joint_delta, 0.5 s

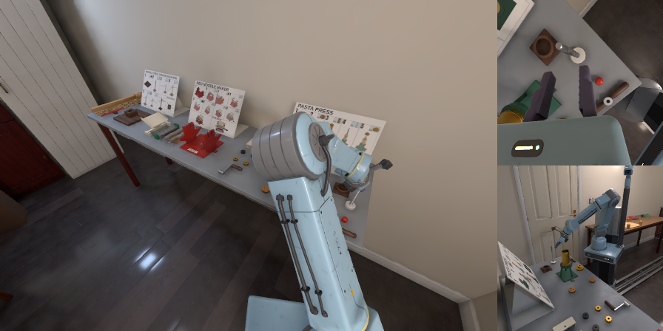R joints -46 38 -73 123 -142 -20 22, 511 -153 154, 31 -53 -79, -87 -50 0, 34. Torso joints 495. Base. Camera 24 195 641, 75 9 -65, 12 -99 0

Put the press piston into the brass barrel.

R586521587479522546465500 B500500500
